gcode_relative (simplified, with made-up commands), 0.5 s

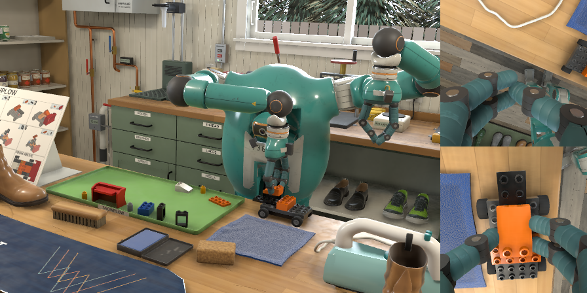R 443 24 82, -2 1 -100, -94 35 3, 25, tips 0 -20 145, 12 22 146, -12 22 146. L 493 272 254, 0 1 -100, 0 -100 -1, 0, tips 0 4 144, 12 -5 146, -12 -5 146. Base. Camera 1728 71 541, -95 -15 -26, -17 99 4

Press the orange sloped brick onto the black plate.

T1 G91 G1 X0.2 Y1.5 Z-10.4 A0.0 B0.0 C0.0 S10.5
T2 M100 (index) 0.0 1.1 -0.1
T2 M100 (middle) 0.0 1.1 -0.1
